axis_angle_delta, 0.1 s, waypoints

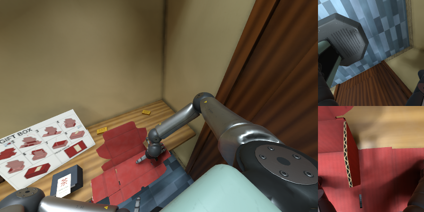R 462 -184 781, 35 -5 -94, -1 -100 5, 126, tips 0 -104 124, 23 102 129, 0 102 129, -23 104 127. L 193 33 760, 21 -14 -97, 85 -46 25, 126, tips 0 102 125, 23 -102 128, 0 -102 128, -23 -102 128. Base. Camera 124 -44 1549, 64 -39 -66, -52 -86 0

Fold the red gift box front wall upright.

right position: -0.3 -0.1 -1.0; rotation: -0.81 0.25 0.53 1.0; thumb: 0.0 0.1 0.1; index: 0.0 0.0 0.0; middle: 0.0 0.0 0.0; ring: 0.0 -0.6 0.5
left position: 0.0 0.0 -4.1; rotation: -0.37 0.79 -0.49 0.5; thumb: 0.0 0.0 0.0; index: 0.0 0.0 0.0; middle: 0.0 0.0 0.0; ring: 0.0 0.0 0.0
base: 0.0 -0.1 0.0
